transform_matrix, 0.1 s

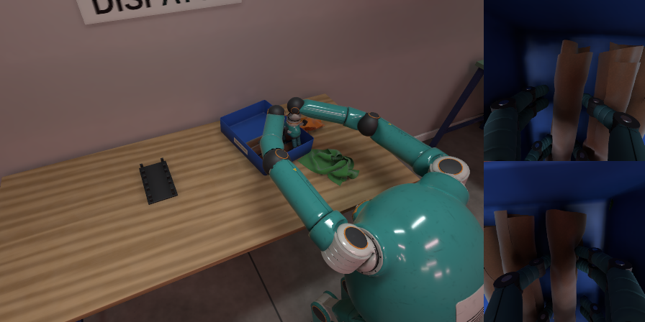R 636 -70 22, 1 -1 -100, -100 -2 -1, 34, tips 0 -26 145, 12 24 146, -12 25 146. L 634 32 22, 0 0 -100, 100 2 0, 47, tips 0 33 146, 12 -32 147, -12 -32 147. Base. Camera -80 674 977, 57 -39 -72, -55 -84 1
right matrix: 0.015 -1.000 0.006 0.636 -1.000 -0.015 -0.006 -0.070 0.006 -0.006 -1.000 0.022; gripper: 0.034; thumb: 0.000 -0.026 0.145; index: 0.012 0.024 0.146; middle: -0.012 0.025 0.146
left matrix: -0.023 1.000 -0.005 0.634 1.000 0.023 -0.004 0.032 -0.004 -0.005 -1.000 0.022; gripper: 0.047; thumb: 0.000 0.033 0.146; index: 0.012 -0.032 0.147; middle: -0.012 -0.032 0.147
base: 0.000 0.000 0.000

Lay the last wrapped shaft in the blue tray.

right matrix: 0.015 -1.000 0.014 0.636 -1.000 -0.015 -0.004 -0.070 0.005 -0.014 -1.000 0.023; gripper: 0.045; thumb: 0.000 -0.033 0.145; index: 0.012 0.032 0.146; middle: -0.012 0.032 0.146
left matrix: -0.022 1.000 0.003 0.635 1.000 0.022 -0.003 0.032 -0.003 0.003 -1.000 0.023; thumb: 0.000 0.034 0.145
